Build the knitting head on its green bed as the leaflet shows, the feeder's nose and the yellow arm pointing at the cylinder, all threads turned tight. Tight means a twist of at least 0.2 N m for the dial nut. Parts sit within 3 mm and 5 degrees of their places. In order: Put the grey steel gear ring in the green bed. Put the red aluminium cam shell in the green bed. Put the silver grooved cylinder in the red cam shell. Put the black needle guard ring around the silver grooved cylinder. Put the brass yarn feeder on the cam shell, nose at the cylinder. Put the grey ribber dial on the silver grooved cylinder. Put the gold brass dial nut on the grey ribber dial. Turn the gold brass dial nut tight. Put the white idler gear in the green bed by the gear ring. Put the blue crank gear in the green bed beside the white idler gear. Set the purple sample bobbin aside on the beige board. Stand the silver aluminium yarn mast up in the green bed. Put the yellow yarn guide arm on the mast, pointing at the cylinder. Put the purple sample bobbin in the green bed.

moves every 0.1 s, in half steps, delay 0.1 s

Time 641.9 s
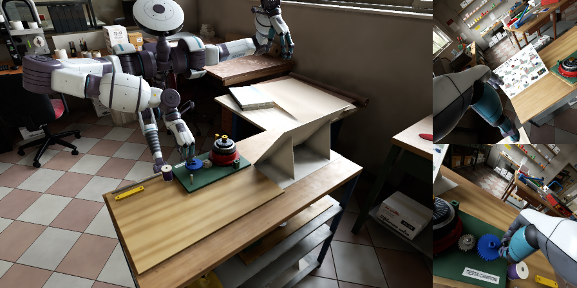C533 R468660460500600497544497410001t523544653i525573655m508556578e347571465 L575579577500600499451500587119t521514652i530370654m506370654e570594691

R500512500
R500512500
R500510500
R500510500
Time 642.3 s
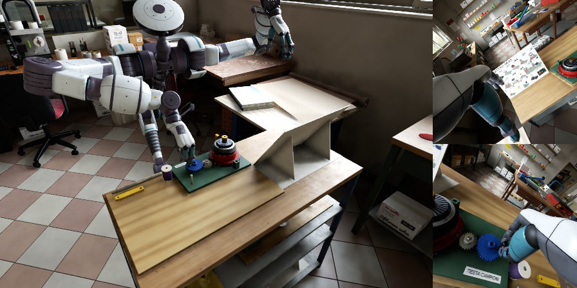C533 R468662460500600497544497410001t522543653i525573655m508556578e347573464 L575579577500600499451500587119t521514652i530370654m506370654e570594691

R500512500e507502499
R500512500e507500499
R500512500
R501512498
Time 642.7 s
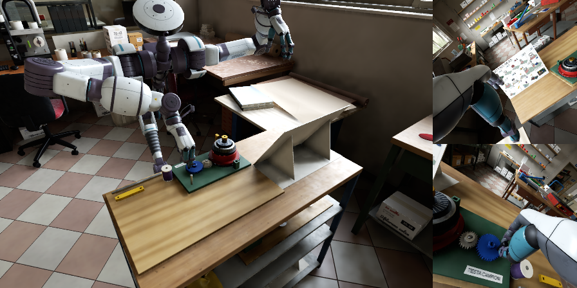C533 R468665460500600497544497410001t522543653i525573655m508556578e348573464 L575579577500600499451500587119t521514652i530370654m506370654e570594691

R499512497
R501510498
R500510500
R500498500
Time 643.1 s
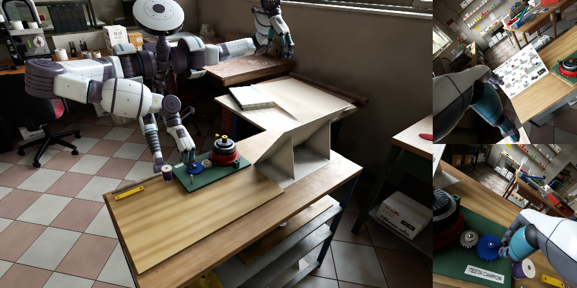C533 R468666460501600497544497410001t522543653i526572655m508556578e348575463 L575579577500600499451500587119t521514652i530370654m506370654e570594691

hold
hold
hold
hold
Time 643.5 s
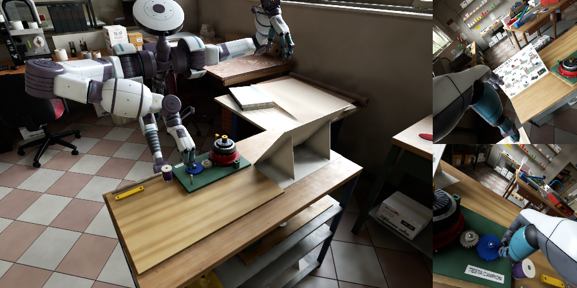C533 R468666460500600497544497410001t523543653i526573655m508556578e348575463 L575579577500600499451500587119t521514652i530370654m506370654e570594691

hold
R499500497t503512496i501488496
Rt500501500i500499500
Rt500499500i500501500
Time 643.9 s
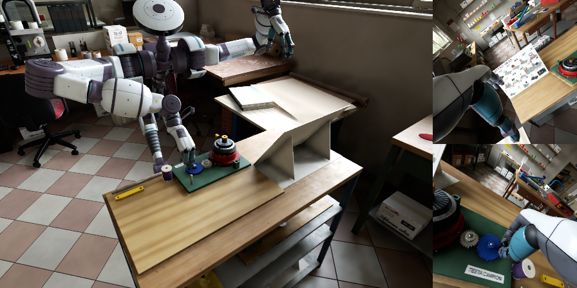C533 R468666460500600497544497410002t522542653i525573655m508556578e348575463 L575579577500600499451500587119t521514652i530370654m506370654e570594691

hold
Ri500501500
Rt500500499
Rt500496500i500504500
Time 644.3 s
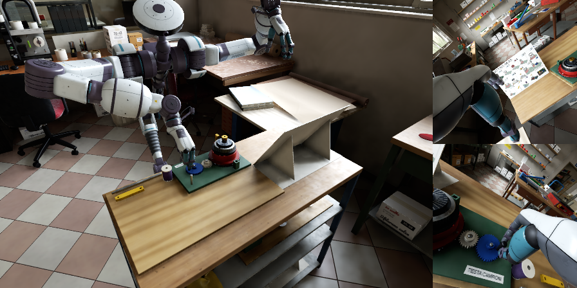C533 R468666460501600497544497410004t522541653i525575655m508556578e348575464 L575579577500600499451500587119t521514652i530370654m506370654e570594691

Rt500492500i499508499m500499506
Ri498507500m500498509
Rt499496500i498504500m500498509
R499490502t499499500m500500507
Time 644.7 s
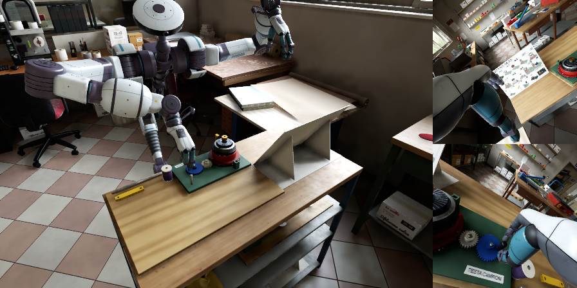C533 R468666460501600497544497410014t522533653i524582655m509554587e348575464 L575579577500600499451500587119t521514652i530370654m506370654e570594691

R499470502m500500505
R499450502
R501444503m500500502e493468510
R501456503
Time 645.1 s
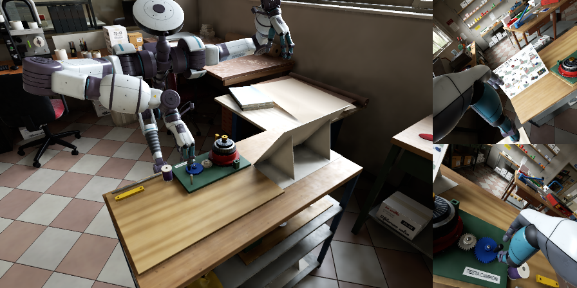C533 R468658460501600497544497410015t521533653i523582655m509554592e346571465 L575579577500600499451500587119t521514652i530370654m506370654e570594691

R502476501m500500501
hold
R499500497
hold
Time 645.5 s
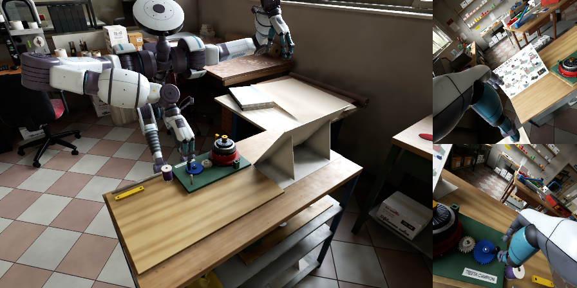C533 R468655460500600497544497410014t521533653i523582655m509554592e346569465 L575579577500600499451500587119t521514652i530370654m506370654e570594691

Rt500500501i500502501m500500501
Rt500491502i500513502m499500509
Rt500476503i502524502m498515539
Rt500461500i506532501m499541556
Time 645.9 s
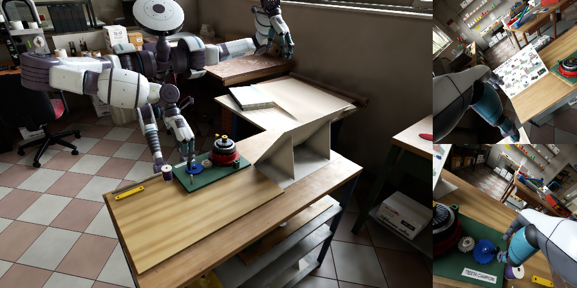C533 R468655460500600497544497410032t521523655i524596657m508555609e346569465 L575579577500600499451500587119t521514652i530370654m506370654e570594691

Rt501467498i506532498m499568547
Rt500477496i508522496m502554521
Rm502531502
Rm502515499
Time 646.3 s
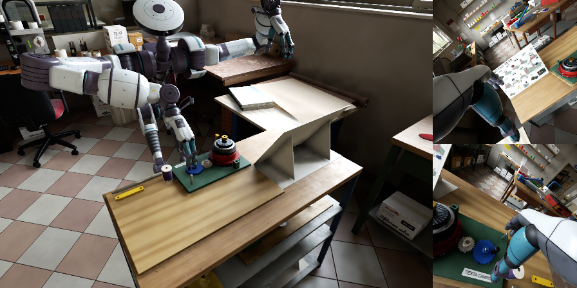C533 R468655460500600497544497410117t521488652i533630654m508621655e346569465 L575579577500600499451500587119t521514652i530370654m506370654e570594691

hold
R492500498500494500500t500504501i500497501m500494500
R475498493500484500500t500508501i500493501m500488500
R456498486502474501500t500510501i500490501m500489500
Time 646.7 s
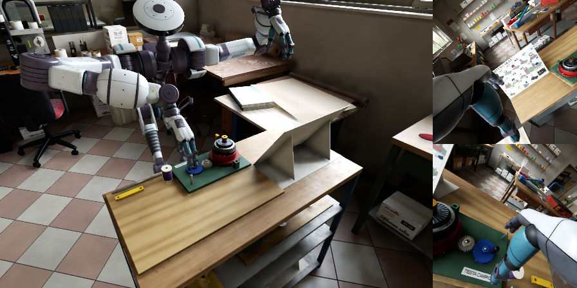C533 R466655460500600497549497413112t522491653i533626655m509621654e342570466 L575580577500600499451500587119t521514652i530370654m506370654e570594691

R444498483502466501500t500510500i500490500m500492500e410514529
R441498484504464502500t500510500i500491500m500491500
R443496485504462502500t500510500i500491500m500490500
R446498484504464502500t500511500i500490500m500489500
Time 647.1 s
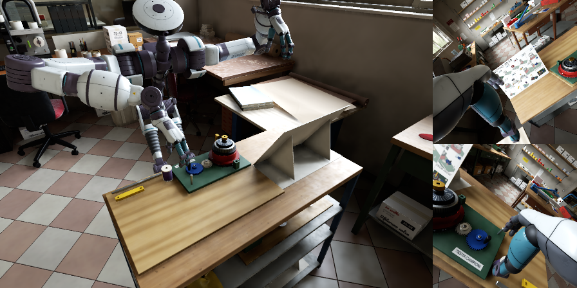C533 R455654456499600499569499427086t522504653i533613655m509609655e324573473 L575579577500600499451501587119t521514652i530370654m506370654e570594691

R448498485503466499500t500511500i500489500m500489500
R459498488503474499500t500511500i500489500m500495500
R479498493t500503500i500496500m500495500
Rt500502500i500496500
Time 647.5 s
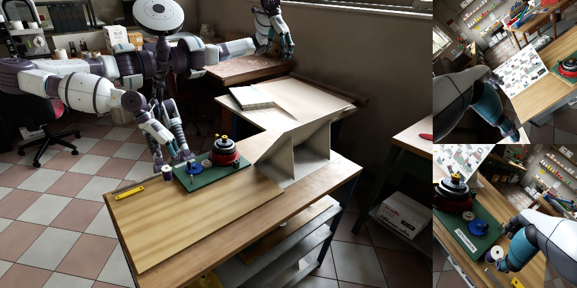C533 R447654454500600500581500441064t522516653i533601655m509600655e312577478 L574579577500600499451501587119t521514652i530370654m506370654e570594691

Rt500502500i500497500
Rt500504500m500498500
Rt499500500i500499500m500499500
R498510499t500501500i500499500
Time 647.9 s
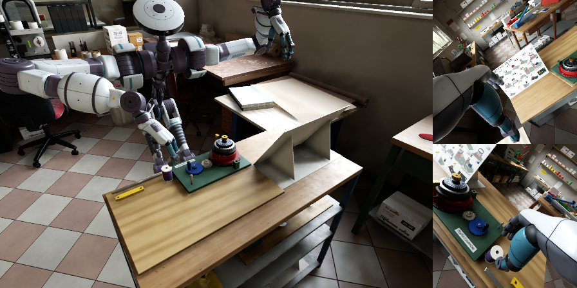C533 R447654454500600500581500441059t521518653i533598655m509597655e312577478 L575579577500600499451500587119t521514652i530370654m506370654e570594691

R498528499m500501500
R501546498
R501556498499500502500
R501554498
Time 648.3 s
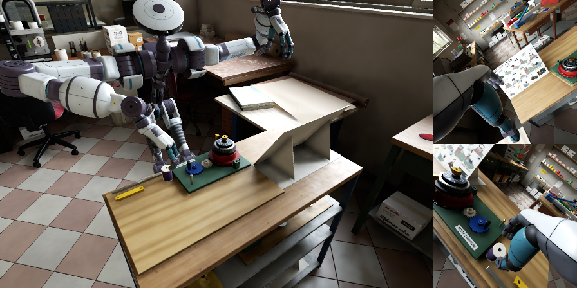C533 R447661454499600500581500441058t521518653i533597655m509598655e314580477 L575579577500600499451500587119t521514652i530370654m506370654e570594691

R500544500
R500526500
R500510500500500500500
hold
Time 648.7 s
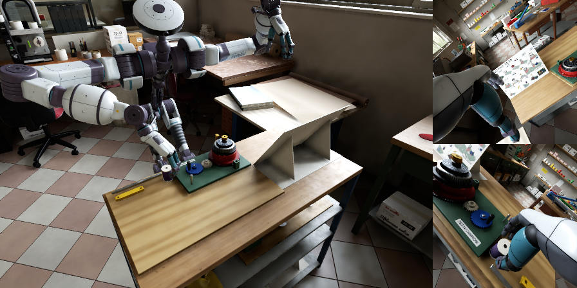C533 R447668454499600500581501441058t521518653i533597655m509598655e315583475 L575579577500600499451500587119t521514652i530370654m506370654e570594691

hold
Rt500504500i500496500m500496500
Rt500505500i500495500m500495500
Ri500494500m500495500
Rt500504500i500494500m500495500
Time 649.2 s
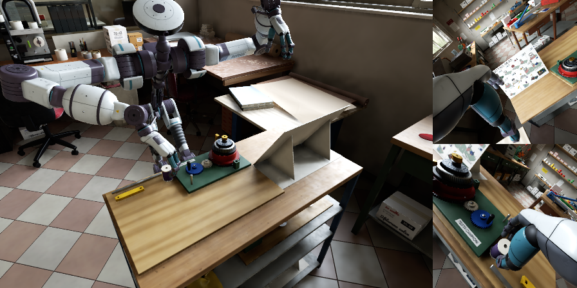C533 R447668454499600500581501441050t522523653i533592655m509593655e315583475 L575579577500600499451500587119t521514652i530370654m506370654e570594691

Rt500504500i500494500m500495500
Rt500504500i500494500m500495500
Rt500504500i500494500m500495500
Rt500504500i500494500m500495500
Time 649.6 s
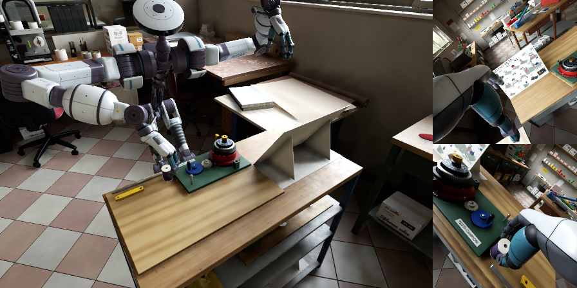C533 R447668454499600500581501441038t522527653i533585655m509587655e315583475 L575579577500600499451500587119t521514652i530370654m506370654e570594691

Rt500501500i500494500m500495500
Rt500499500i500499500m500495500
Rt500503499i500497499m500499499
Rt500510499i500495499m500499499
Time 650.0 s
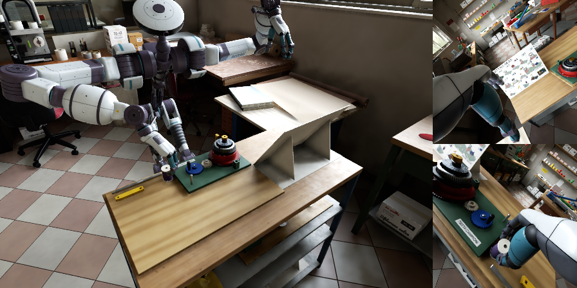C533 R447668454499600500581501441036t521526654i533582655m509582655e315583475 L575579577500600499451500587119t521514652i530370654m506370654e570594691

Rt501515497i500493498m500497498
Rt501513498
Rt502511498
Rm500496499
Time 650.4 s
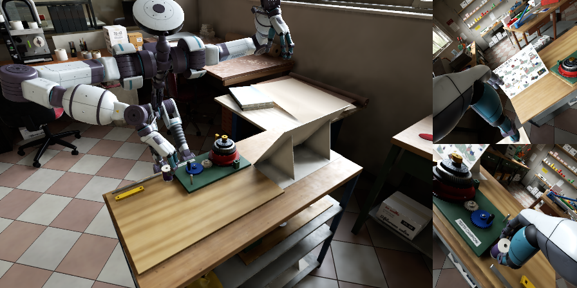C533 R447668454499600500581501441033t521528653i534582655m509583654e315583475 L575579577500600499451500587119t521514652i530370654m506370654e570594691

hold
hold
R501480498
R500464491
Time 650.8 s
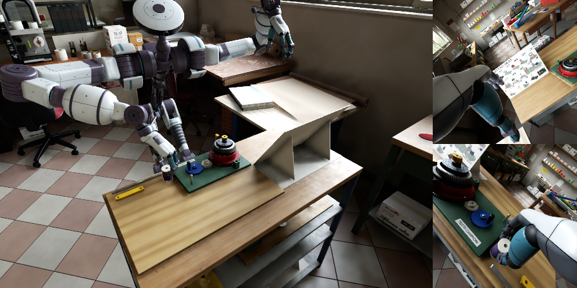C533 R447667454499600500581501441033t521528653i535582655m509583654e314582476 L575579577500600500451500587119t521514652i530370654m506370654e570594691

R502466463t502511498e501480503
R501486430e508486497
R505502403i498493498e520492490
R504510396t502513497i498492498m500495498e524500487
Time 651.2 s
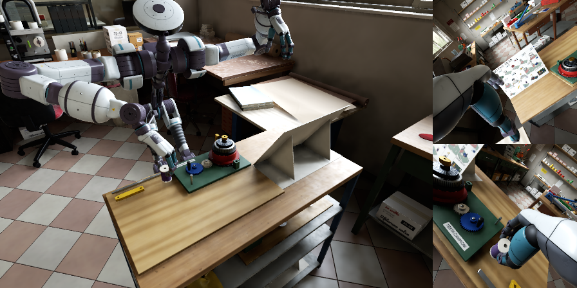C533 R448663442499600500581501441033t522528653i534582655m509583654e316580475 L575579577500600499451501587119t521514652i530370654m506370654e570594691

R502510409t502514497m500494498e524502487
R501508432t502515497i499491498e518500491
R502502463
hold
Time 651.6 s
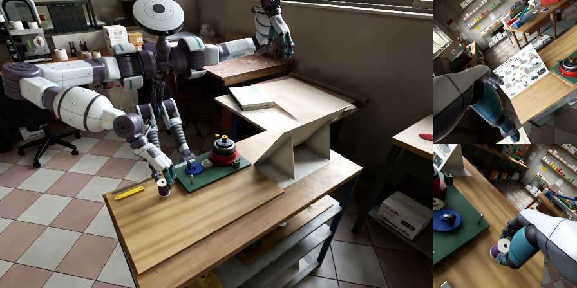C533 R448665427499600501581501441033t522529653i534582655m509582654e320580473 L575579577500600500451500587119t521514652i530370654m506370654e570594691

hold
Rt501510498i499493498m500496499
hold
R500504500500498500500
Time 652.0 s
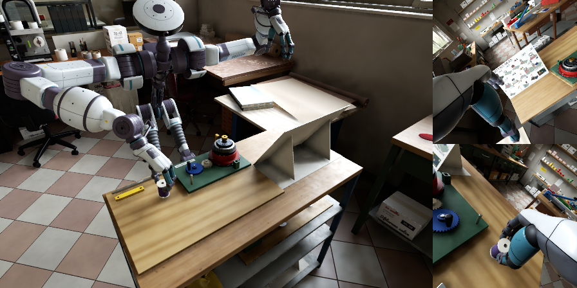C533 R448664427499600500581501441033t522528653i534582655m509583654e320580473 L575579577500600499451500587119t521514652i530370654m506370654e570594691

R500508500498498499500
R500510500
R500510500
R500510500
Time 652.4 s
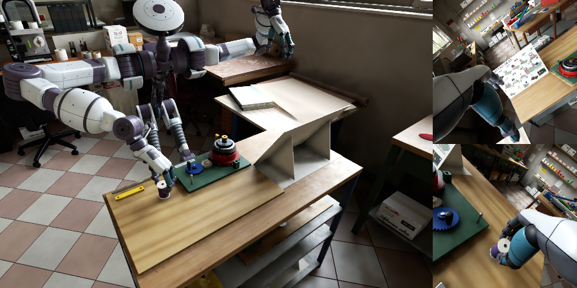C533 R448666427499600499581500441033t522528653i534581655m509582654e320581473 L575579577500600499451500587119t521514652i530370654m506370654e570594691

R500510500
R500510500
R500510500
R500510500
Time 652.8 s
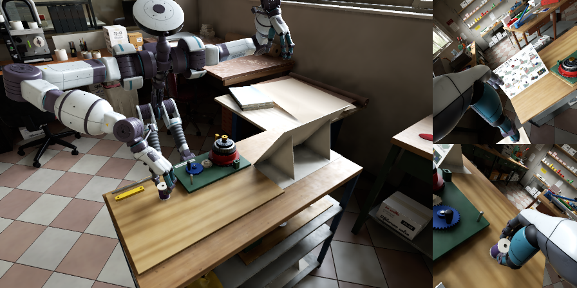C533 R448668427500600499581500441033t522528653i534581655m509582654e320582472 L575579577500600499451500587119t521514652i530370654m506370654e570594691

R500500500t502513498
Rt502514498
hold
Ri498492498
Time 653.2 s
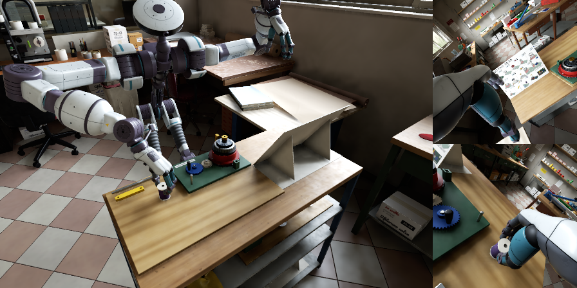C533 R448668427499600499581500441033t522528653i534582655m509583654e320582472 L575579577500600499451500587119t521514652i530370654m506370654e570594691

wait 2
Rt502511498i499493499
Rt501505499i500497499m500498499
Rt500499500i500500499m500501500
Ri500501500
Rt500499500m500501500
Ri500501500m500501500
Rt500498500i500502500m500503500
Rt500494500i499508500m500508500
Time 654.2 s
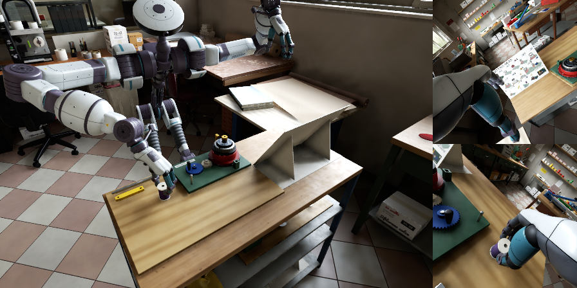C533 R448668427499600499581500441037t522526653i534584655m509585654e320582472 L575579577500600499451500587119t521514652i530370654m506370654e570594691

Rt500492500i499511500m500510500
Rt500492500i500511500m500510500
Rt500496500
Rt500499500
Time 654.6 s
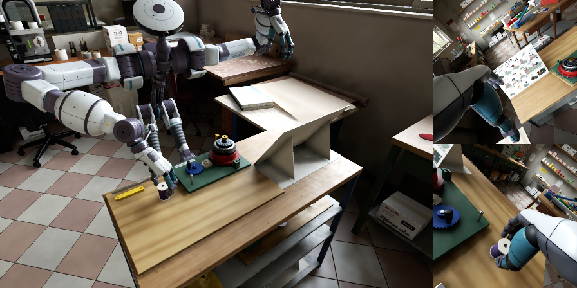C533 R448668427499600499581500441057t522518653i534596655m509596654e320582472 L575579577500600499451500587119t521514652i530370654m506370654e570594691

R500498500t500501500
R500482500
R500462500
R501446503
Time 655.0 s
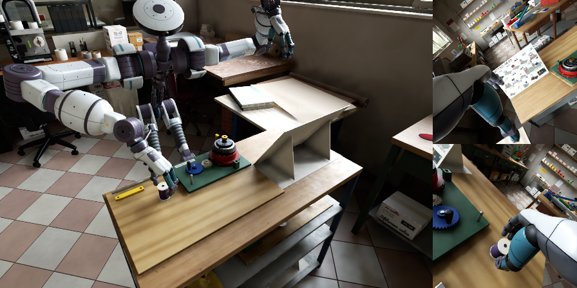C533 R448666427499600499581500441059t522518653i534597655m509598654e320581473 L575579577500600500451500587119t521514652i530370654m506370654e570594691

R501446503
R500460500e500480504
Re501486503
hold
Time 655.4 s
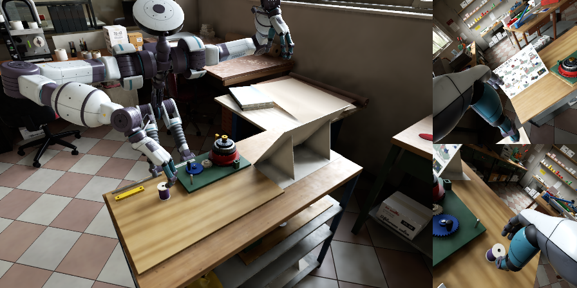C533 R448657427499600499581500441058t522519653i534597655m509598654e319577474 L575579577500600499451500587119t521514652i530370654m506370654e570594691

hold
hold
Rt500498500i499503500m499497499
Rt499489501i496513501m498481489
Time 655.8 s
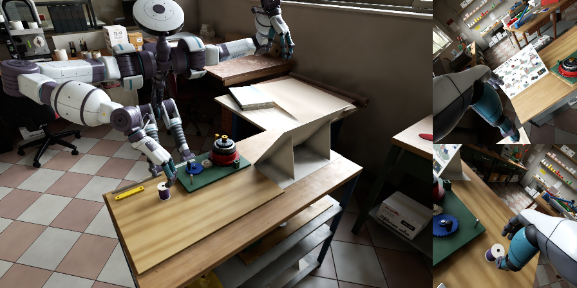C533 R448657427499600499581500441059t522518653i534598655m509597654e319578474 L575579577500600499451500587119t521514652i530370654m506370654e570594691

Rt499478501i494524501m498465470
Rt500474499i492522499m500463452
Rt501480497i493517496m501478458
Rt501489497i494508497
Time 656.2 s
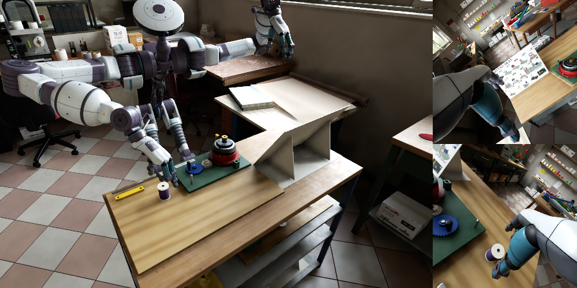C533 R448657427499600499581500441077t521491653i525623655m508555606e319578474 L575579577500600499451500587119t521514652i530370654m506370654e570594691

Rm501497491
Rm500500494
Rm500501495
R499490502t500509502i500496501
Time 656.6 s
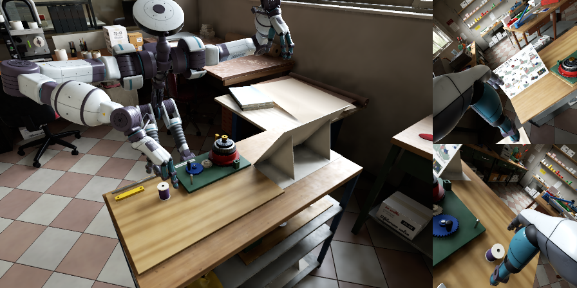C533 R448657427499600499581500441085t522486652i522630653m508554594e319578474 L575579577500600499451500587119t521514652i530370654m506370654e570594691

R494472504500502500500t500513502i500493502
R478472514500506500500t500514501i500491501m500500499
R451502530499516497500t500512500i500490501
R428534546499524497500t500510500i500490500
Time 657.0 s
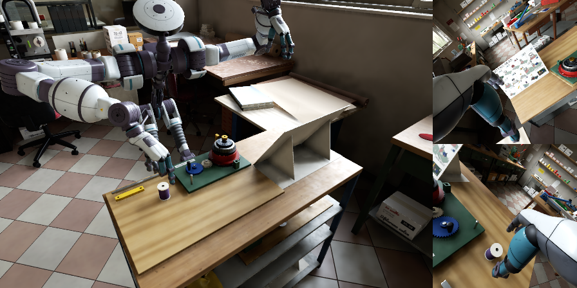C533 R444653430500600499578499437063t522502653i522618655m509554593e314578477 L575579577500600499451500587119t521514652i530370654m506370654e570594691

R417550552499528497500t500510500i500490500e423540544
R419550551499526497500t500510495i500490500e428538546
R421552552499526497500t501511488i500490496e431538550
R427550548498524499500t502509484i501490490 Le501502498
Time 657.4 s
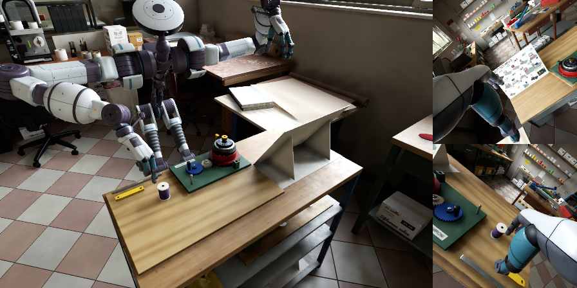C533 R427664440502600498564497424042t522517648i522604654m509554593e298587487 L575579577500600499451500587119t521514652i530370654m506370654e570594691

R440536539498520499500t502506487i502490485
R459524527500514500500t501506491i502491485
R480516515t500508496i502491491
R497504503t500510498i502491496
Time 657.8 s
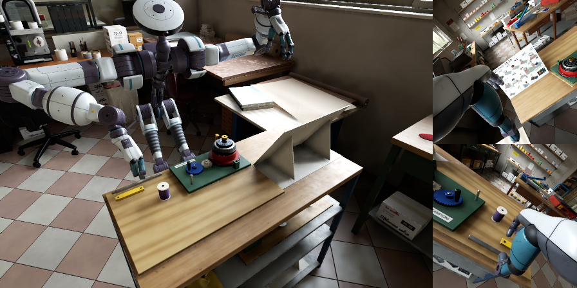C533 R418669446503600497556496417026t524526634i525591636m509554593e290592493 L575579577500600499451500587119t521514652i530370654m506370654e570594691

Rt500508499i501491499
Ri500495500
Rt500501500i500495500
hold
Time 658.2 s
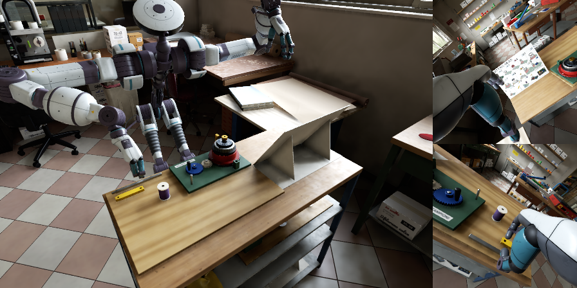C533 R418669446502600497556496417014t524534633i526582635m509554593e291591493 L575579577500600499451500587119t521514652i530370654m506370654e570594691

Rt500501500
Rt500503500i500499500
R503504499t500499500i500499500
R507516503t500501499i500497499m500500498
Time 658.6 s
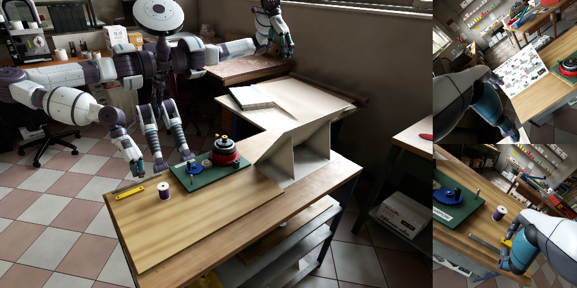C533 R418670446502600497556496417011t524535633i526580635m509554593e291591493 L575579577500600499451500587119t521514652i530370654m506370654e570594691

R512532508t500502500i500500501m500501500e511516485
R514548509t500502500i500499500m500501500e517520482
R513556506i500501500m500500501e517518482
R508548502e515514487 Le503506497
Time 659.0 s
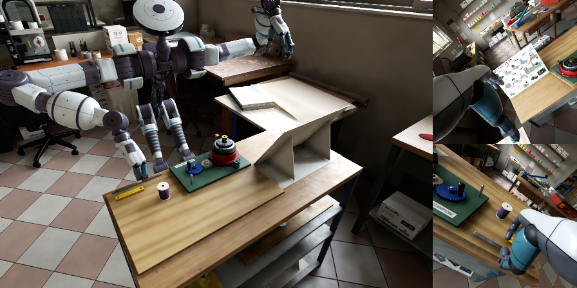C533 R421678448502600497556496417010t524536633i526579635m509555592e294594490 L575579577500600499451500587119t521514652i530370654m506370654e570594691

R502534501i500501500
R500518500
hold
hold
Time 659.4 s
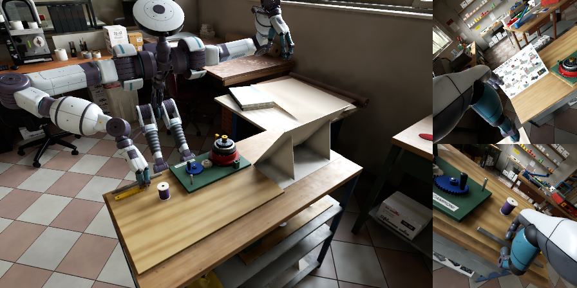C533 R421683448502600497556496417010t524536633i526579635m509554593e295596488 L575579577500600499451500587119t521514652i530370654m506370654e571594690

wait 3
R500502500
hold
R500502500
hold
hold
R500504500
R500502500t500501500i500499500
Rt500505500i500495500
hold
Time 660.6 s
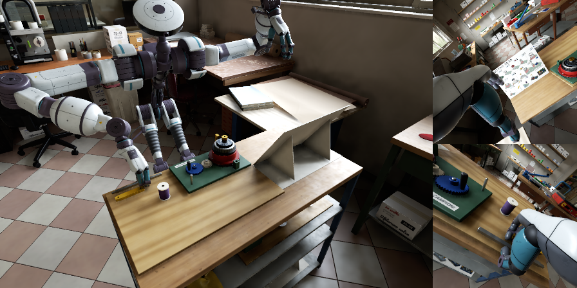C533 R421683448502600497556496417008t524538633i526578635m509554593e295596488 L575579577500600499451500587119t521514652i530370654m506370654e571594690

Ri501495500
Ri501496500
Rt500502500i500496500
Rt500503500i500496500
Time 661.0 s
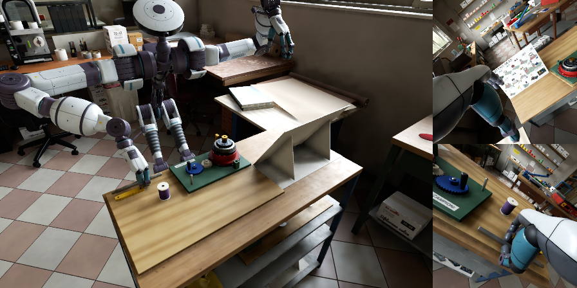C533 R421683448502600497556496417001t524542633i527572635m509554593e295596488 L575579577500600499451500587119t521514652i530370654m506370654e571594690

Rt500503501i500496501
R500504500t500499500i500501500
R500504500t501504498i501496498m500500499
R500502500t501510495i502491495m500499496
Rt502514493i503486493
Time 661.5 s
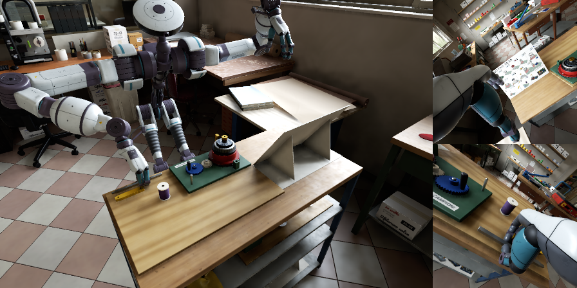C533 R421683448502600497556496417000t524543632i527570635m509554592e295596488 L575579577500600499451500587119t521514652i530370654m506370654e571594690

Rm500500496
R500502500t502515493i501486492m500500496
Rm500500496
Rm500500496
